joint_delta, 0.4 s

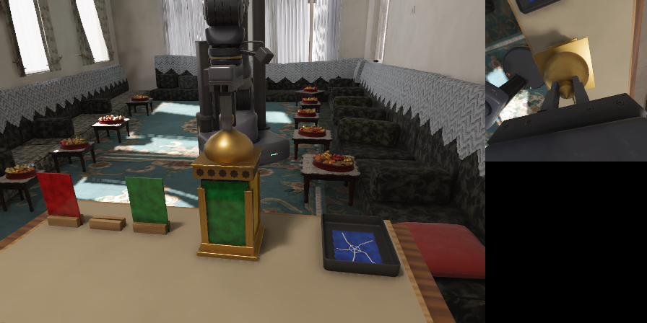R joints 26 39 56 0 85 -81, 543 -235 307, 0 0 -100, 81 -58 0, 27. Torso joints 525. Base. Camera 1194 -503 474, -86 39 -34, 42 91 -3

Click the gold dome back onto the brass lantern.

R500506531500463500473 B500500500
